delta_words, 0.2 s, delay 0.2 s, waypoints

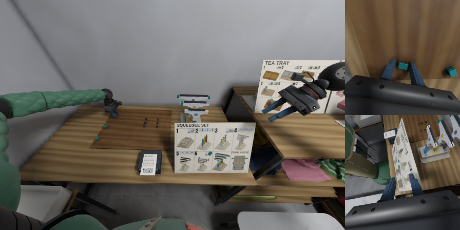R 397 321 348, -62 79 1, 2 0 100, 36. L -490 674 725, 0 100 0, -30 0 -95, 37. Base. Camera 697, 0 68 73, 100 0 0

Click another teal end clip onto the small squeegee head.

R right 0 ccw 1 L up 3 close 37 B500500500
